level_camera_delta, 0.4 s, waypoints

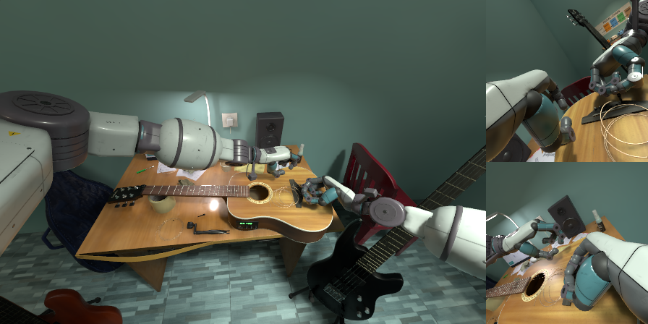R 221 520 431, -90 43 8, 10 4 99, 0, tips 24 48 132, 28 65 135, 9 54 85. L 184 504 542, 48 86 18, -81 51 -30, 7, tips 24 -39 133, 27 -78 135, 9 -55 93. Base. Head -6 40. Camera 636, 0 64 76, 100 0 0

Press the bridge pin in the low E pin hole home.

R498506500500500500500t503520489i503482488m500500496 L500500500500500500499i500500500m500500500 B500500500 E500500
